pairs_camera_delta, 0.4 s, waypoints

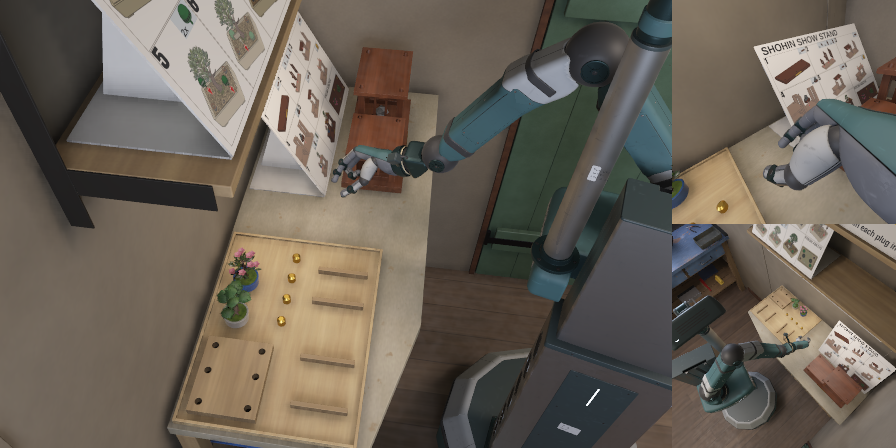R 11 -86 1357, -69 66 30, -42 -70 58, 18, tips 15 24 124, 15 70 125, 6 43 74. Base. Camera 2010, 0 -63 -77

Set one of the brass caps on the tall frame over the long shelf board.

position x=+0 y=+0 z=+0 thumb thumb_x=+0 thumb_y=+0 thumb_z=+0 index index_x=+0 index_y=+0 index_z=+0 middle middle_x=+0 middle_y=+0 middle_z=+0 | base forward=-90 left=+0 turn_left=+0.0
